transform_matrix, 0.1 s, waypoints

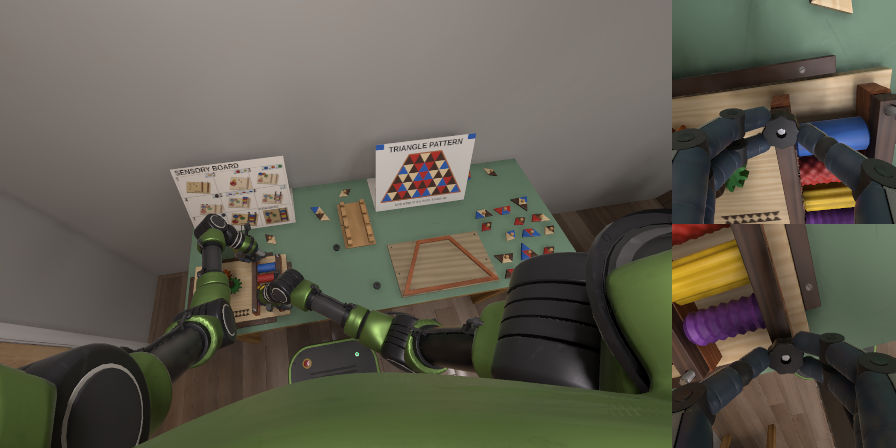R 329 154 82, -1 -1 -100, -19 -98 1, 19, tips 0 -19 144, 12 16 145, -12 19 146. L 519 240 81, 0 0 -100, -24 -97 0, 19, tips 0 18 144, 12 -19 146, -12 -17 146. Base. Camera 98 -9 1025, 48 -8 -87, -16 -99 0
right matrix: 0.982 -0.188 -0.011 0.329 -0.188 -0.982 -0.011 0.154 -0.009 0.013 -1.000 0.082; gripper: 0.019; thumb: 0.000 -0.019 0.144; index: 0.012 0.016 0.145; middle: -0.012 0.019 0.146
left matrix: 0.972 -0.236 -0.001 0.519 -0.236 -0.972 0.004 0.240 -0.002 -0.004 -1.000 0.081; gripper: 0.019; thumb: 0.000 0.018 0.144; index: 0.012 -0.019 0.146; middle: -0.012 -0.017 0.146
base: 0.000 0.000 0.000

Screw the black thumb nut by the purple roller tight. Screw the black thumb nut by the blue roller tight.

right matrix: 1.000 -0.006 -0.001 0.328 -0.006 -1.000 -0.005 0.154 -0.001 0.005 -1.000 0.093; gripper: 0.020; thumb: 0.000 -0.021 0.144; index: 0.012 0.018 0.146
left matrix: 0.971 -0.238 0.000 0.521 -0.238 -0.971 0.004 0.241 -0.001 -0.004 -1.000 0.081; gripper: 0.005; thumb: 0.000 -0.003 0.135; index: 0.012 0.002 0.138; middle: -0.012 0.000 0.139
base: 0.000 0.000 0.001
